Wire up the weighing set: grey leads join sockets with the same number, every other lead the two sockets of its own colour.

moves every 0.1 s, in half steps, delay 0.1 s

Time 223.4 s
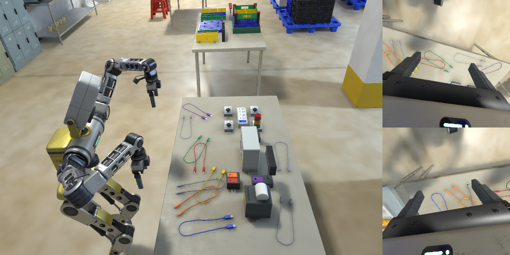C537 R429742474500600500502500600110e385699418 L435713592500600500501500600110e376674630

hold
R500494500 L500494500
R500480500e500482500 L500480500e500482500
R500464500e500464500 L500464500e500464500
R500456500e500456500 L500456500e500456500
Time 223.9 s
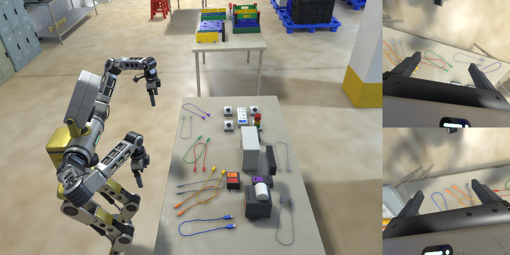C537 R429740474500600500502500600110e385698418 L435711592500600500501500600110e376673630

R500458500e500458500 L500458500e500458500
R500468500e500462500 L500468500e499462502
R500484500 L500484500e499478502
hold
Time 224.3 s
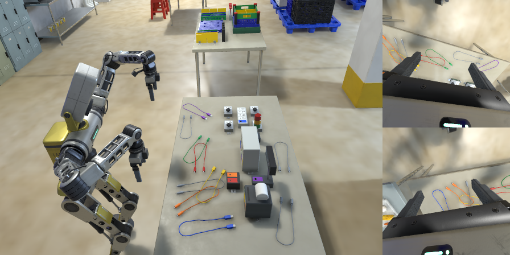C537 R429731474500600500501500600110e385689418 L435701592500600501501499600110e376664630

hold
hold
hold
hold
B504500506
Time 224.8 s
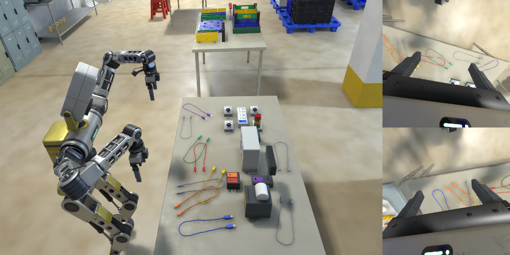C537 R429731474500600500502500600110e385688418 L435701592500600500501500600110e376663630

B512500519
B522501533
L503502503 B531501546
R503500503 B538502557
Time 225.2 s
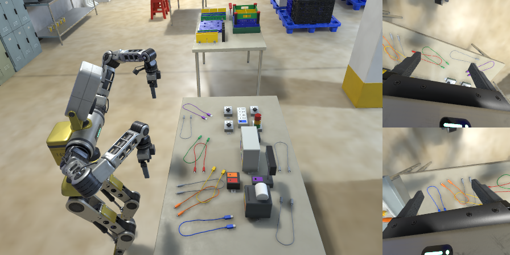C537 R439731480500600500495500600110e395688420 L436701599500600501494499600110e375663632

B544502566
R501500503 L499502502 B547503572
B549504574
L499500502 B549504574
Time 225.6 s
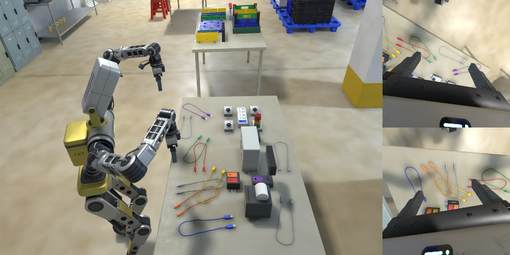C537 R466731504500600500475500597110e433688435 L440702619500600501474499597110e373663639

R499500502 B547503571
B542502565
B536502556
B529502545
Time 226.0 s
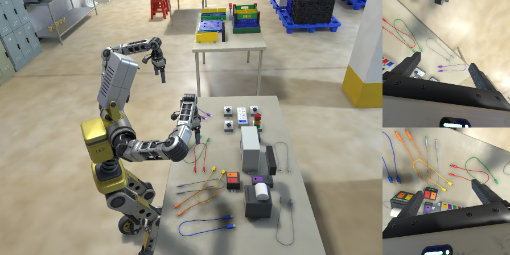C537 R488731533500600500455500590110e472688460 L439702641500600500455500589110e369663647

B521501532
R499500497 L501498498 B512500518
R497500495 L501498496 B504500503
R497498495 B503500489
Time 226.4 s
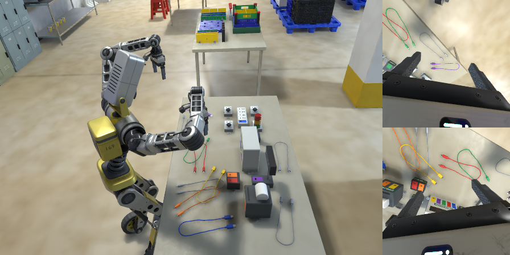C537 R495731546500600500448500585110e488688475 L437701650500600500448500585110e367663650

R499498497 B507500475
R503500499 L504502499 B512499462
B516499451
B519499441
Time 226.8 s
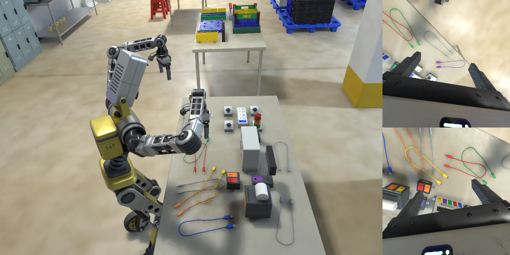C537 R498731538500600500456500590110e485688469 L449702646500600500455500589110e377663652

R501500498 B522499434
B524499428
L503500499 B524498425
B524498424
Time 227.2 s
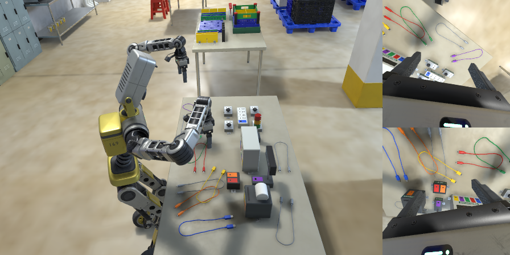C537 R502731522500600500472500596110e477688455 L473702637500600500472500596110e406663656

B523498427
B522499432
B520499439
B517499447
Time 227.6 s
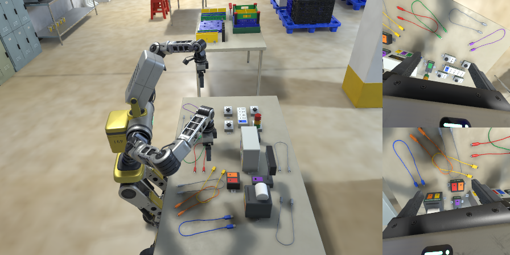C537 R504731501500600500494500600110e465688442 L501702620500600501493499600110e439663653

B513499458
L497498501 B509500471
B504500485
R501500504 L498500506
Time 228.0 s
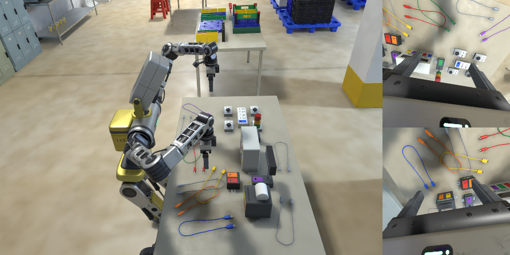C537 R503731488500600500507500600110e456688435 L515701607500600501506499600110e458663648

L497500503
hold
R500500500
hold
hold
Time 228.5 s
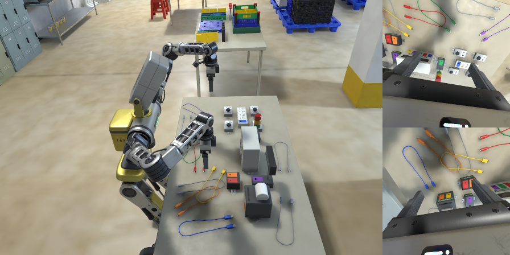C537 R502731488500600500507500600110e455688435 L515701606500600501507499600110e458663648

R492516499497496503460 L501510511501492498460
R483536501495492509460 L501524523499482497460
R470558501491484516460 L499538540497470495460
R460574499487478521460 L500548551499458491464
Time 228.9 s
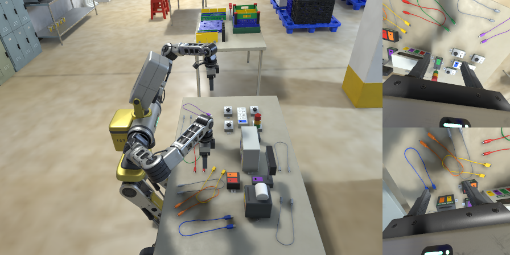C537 R500736488496600497503503600070e456689435 L515705610502600500498500600070e457664650

R456582498484472528460e530516512 L501550553497448489500
R454580498485470533484e536514518 L500548551495444490500
R456578498486468535500 L501548549495444490500
R456576498488468536500 L501546547493442489500
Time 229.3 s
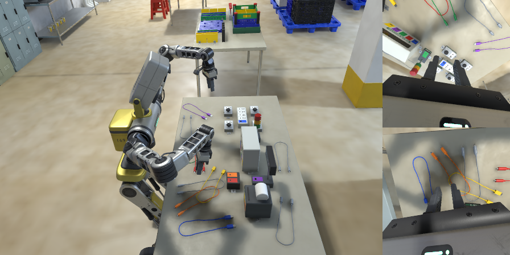C537 R492751488479597485484511598023e462693437 L515714620508600499466503594034e451670659

R456576498489470539500 L502542545491442489500
R456576498489472539500 L502542545491444491500
R456576498491474539500e547538535 L502542545491444491500
R456576498494474538500 L500542544489442490500
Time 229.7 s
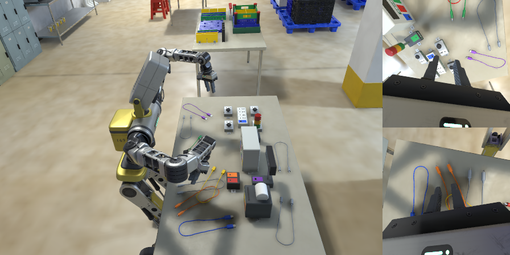C537 R482768488458586470459511590023e473701443 L516724630517599499431513571034e445678667

R460572495496480532500 L500542544487444489500
R463566490497484527500 L501544547486444491500
R474550489499490516500 L501546549486444491500
R484534492499496508500 L500548551486446491500
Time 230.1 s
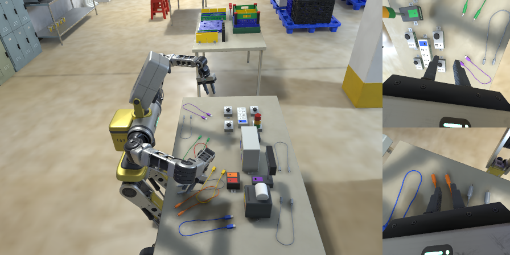C537 R472785486443571458442501582023e480711449 L516734641526597498408525529034e439689674

R493516496 L500544544485456493500e480580523
L502538539489466494500e472526508
R498500499502500501500 L499530534493474496500
L497526528495480496500
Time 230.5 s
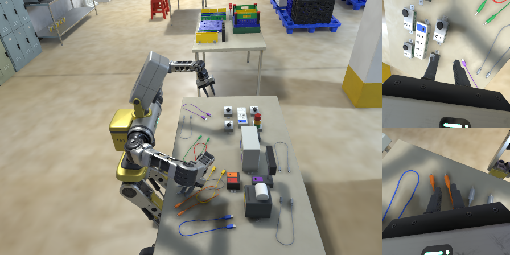C537 R471788485442570458442500581023e481714450 L516743650532595498405532498034e434703678

R500500500 L497518520496486499500
L499508510498494499500
hold
hold
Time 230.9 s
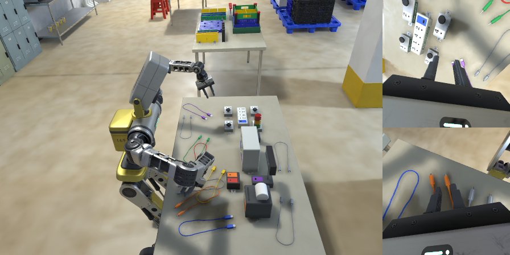C537 R471788485442570458442499581023e480714449 L516747653533594498406533489034e429700678

R486512491500498500500
R471526480500496500500
R464534475500494500500e490510486
R468538477498494499500
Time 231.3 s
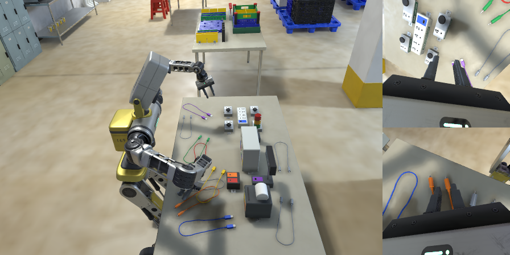C537 R467792482442570457440500580023e479716448 L516746653533594498406533489034e429700678

R475540481498496499500
R482538485500498500500
R488528492
R494520498
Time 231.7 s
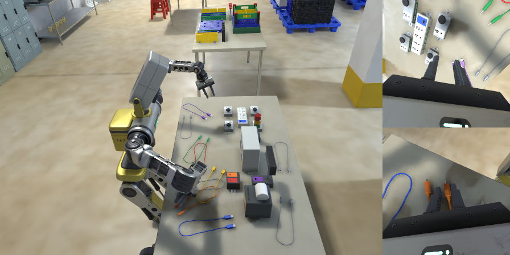C537 R462800479444569455438500578023e478719446 L516746653533594498406533489034e429699678

R498510499
hold
R500502500500500500477
hold
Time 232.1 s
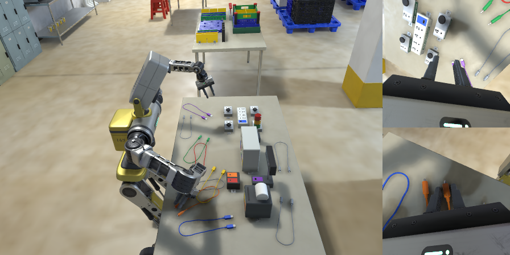C537 R461801479444569455438500578023e478721446 L516746653533594498406533489034e429699678

hold
R501502498
hold
hold
R504480501
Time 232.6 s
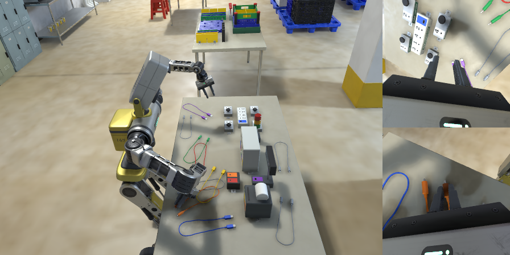C537 R461801479443569455438500578012e478721447 L516747653533594498406533489034e429699678

R512458508501500496500
R532440519509500486500
R553436530519500475500
R575450542527500465500
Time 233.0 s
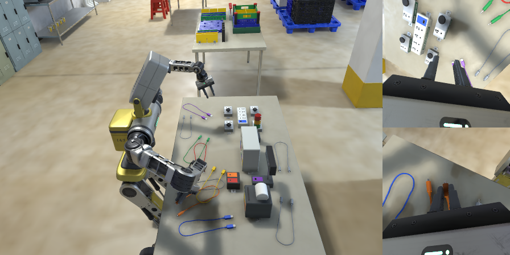C537 R465794481447573457438501578012e477716445 L516746653533594498406533489034e429699678

R587468548531500458500e482464485
R593480550534502454500e480472485
R592482552535502453500
R591482549535500451500
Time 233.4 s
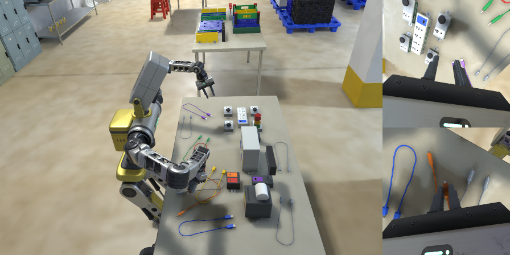C537 R482786490472593476438502579012e473708441 L516747653533594498406533489034e429700678

R589482549535500451500
R589482549537502451500
R589480549537502451500
R591478549537500451500
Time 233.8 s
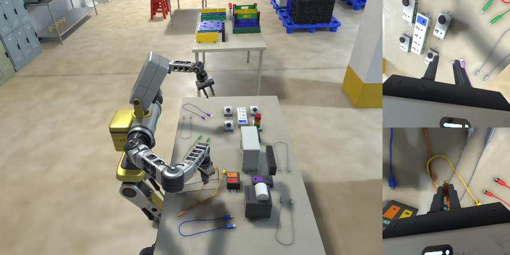C537 R499782500502600498440503580012e468708437 L516746653533594498406533489034e429700678

R592476552537500453500e489514488
R592478552535502457500e499516496
R591482549532502460500
R573504541526500466500
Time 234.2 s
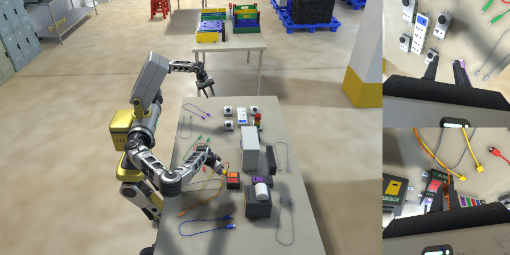C537 R522776512540588527441502581012e466712435 L516746653533594498406533489034e429700678

R552528528519500475500
R528536516513500485500
R513532506507500492500
R501520503
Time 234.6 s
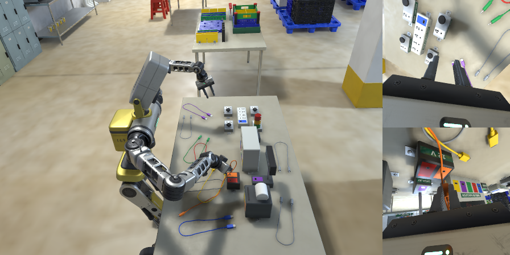C537 R534780518555574539441500581012e468719437 L516746653533594498406533489034e429700678

hold
R500502500
hold
hold
R500504500
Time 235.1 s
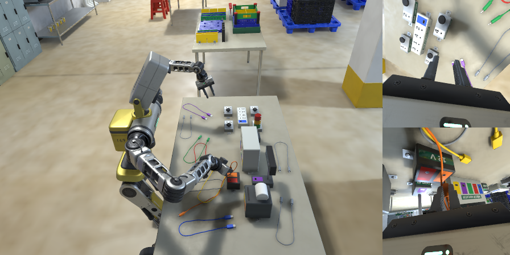C537 R534782519556572540442501581012e468722437 L516746653533594498406533489034e429700678

R498508499
R498510499
R499510497
R501510498
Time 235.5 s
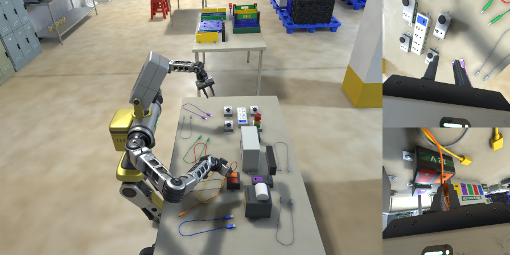C537 R534783519556572540441501581012e468722437 L516746653533594498406533489034e429700678

R500510500
R500510500
R500510500
R500510500
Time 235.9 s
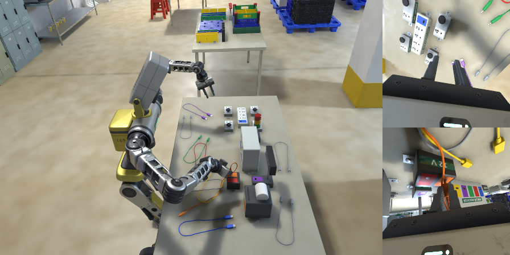C537 R534785518556572540441501581012e468724437 L516746653533594498406533489034e429700678

R498514499
R498518499
R498520499
R499522497
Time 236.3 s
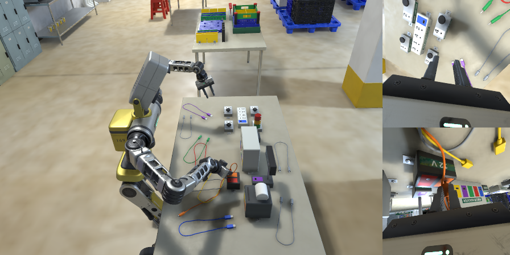C537 R534786519557572541441501581012e468724437 L515746653533594498406533489034e429699678

R499522497
R497526497499502504500
R497528497
R497526497
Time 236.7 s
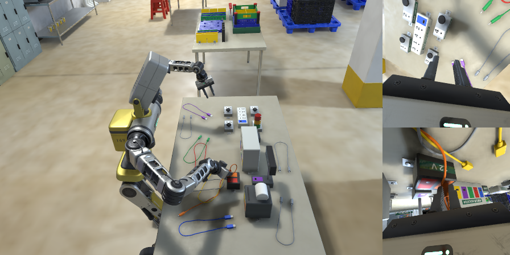C537 R534788519557571541442501581012e468726437 L515746653533594498406533489034e429699678

R495528496
R495530496
hold
hold
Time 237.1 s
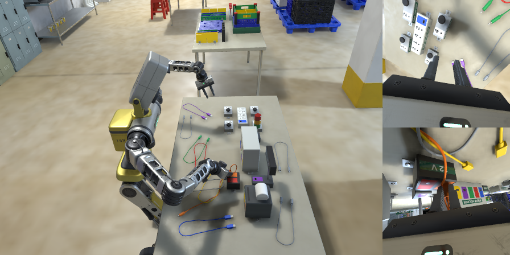C537 R534788519558570541442501581012e468726437 L515746653533594498406533489034e429699678

R499516497
R500504500
R502500501
R500500500499500504511
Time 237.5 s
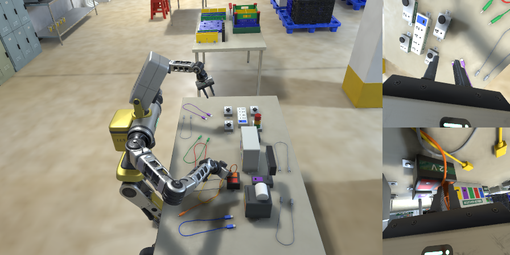C537 R534788519557572540442500581012e468726437 L516747653533594498406533489034e429700678

hold
hold
hold
R499498497
